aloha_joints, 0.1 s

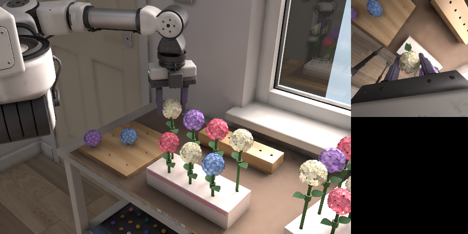R joints -75 99 83 126 78 91 63, 615 79 972, -1 1 -100, 92 -40 -1, 49. Torso joints 644. Base. Camera 120 -595 1408, 53 70 -48, 80 -60 0
[-1.316, 1.728, 1.445, 2.195, 1.369, 1.591, 1.091, 0.45, 0.644, 0.000, 0.000, 0.000]

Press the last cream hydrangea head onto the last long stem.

[-1.320, 1.719, 1.459, 2.205, 1.391, 1.578, 1.087, 0.58, 0.644, 0.000, 0.000, 0.000]
